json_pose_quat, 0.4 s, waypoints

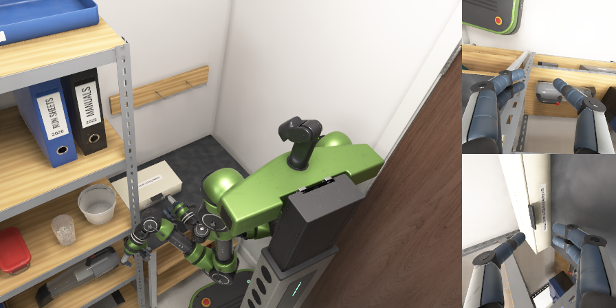R 443 251 834, 83 26 -50, -50 -7 -86, 43, tips 0 -31 146, 12 30 146, -12 30 147. L 243 460 833, 0 0 -100, -17 99 0, 45, tips 0 32 146, 12 -31 147, -12 -31 147. Camera -503 669 2295, 55 -42 -72, -48 -86 14
{"right": {"position": [0.443, 0.251, 0.834], "rotation": [0.415, -0.675, 0.542, -0.281], "gripper": 0.043, "thumb": [0.000, -0.031, 0.146], "index": [0.012, 0.030, 0.146], "middle": [-0.012, 0.030, 0.147]}, "left": {"position": [0.243, 0.460, 0.833], "rotation": [0.001, 0.086, -0.996, -0.001], "gripper": 0.045, "thumb": [0.000, 0.032, 0.146], "index": [0.012, -0.031, 0.147], "middle": [-0.012, -0.031, 0.147]}}

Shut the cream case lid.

{"right": {"position": [0.433, 0.251, 0.844], "rotation": [0.415, -0.674, 0.542, -0.282], "gripper": 0.045, "index": [0.012, 0.030, 0.147]}, "left": {"index": [0.012, -0.030, 0.146]}}
